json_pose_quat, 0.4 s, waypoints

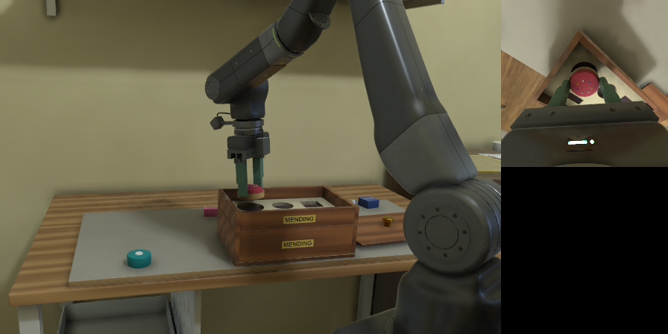R 553 34 143, -8 -4 -100, 48 -88 0, 58. Base. Camera -307 580 421, 82 -52 -22, -53 -85 4
{"arm": {"position": [0.553, 0.034, 0.143], "rotation": [0.011, 0.968, 0.246, -0.044], "gripper": 0.058}, "base": [0.000, 0.000, 0.000]}

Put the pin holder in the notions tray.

{"arm": {"position": [0.552, 0.034, 0.117], "rotation": [0.012, 0.968, 0.246, -0.039], "gripper": 0.048}}
